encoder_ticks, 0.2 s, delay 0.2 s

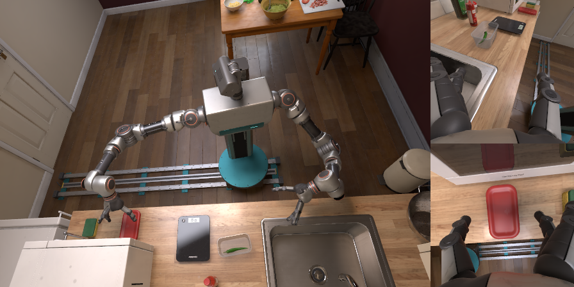R joints 51 90 -33 76 -92 79 -96, 526 -698 1034, 48 -7 -88, -16 -99 0, 118, tips 0 -69 145, 23 102 129, 0 67 147, -23 102 129. L joints 47 32 -26 92 -83 74 -134, 597 101 1029, 18 -89 -41, -98 -20 1, 126, tips 0 76 145, 23 -101 130, 0 -74 147, -23 -101 130. Torso joints 613. Base. Camera 888 -95 2205, -50 -5 -86, 15 98 -14
2628,3068,1672,2910,1005,2944,961,118,0,-69,145,23,102,129,0,67,147,-23,102,129,2582,2417,1750,3095,1108,2893,528,126,0,76,145,23,-101,130,0,-74,147,-23,-101,130,613,0,0,2048

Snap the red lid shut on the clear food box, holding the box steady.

2639,3048,1682,2896,987,2958,947,118,0,-70,145,23,102,129,0,67,147,-23,102,129,2582,2417,1751,3094,1108,2893,527,126,0,76,145,23,-103,129,0,-74,147,-23,-103,129,613,0,0,2048
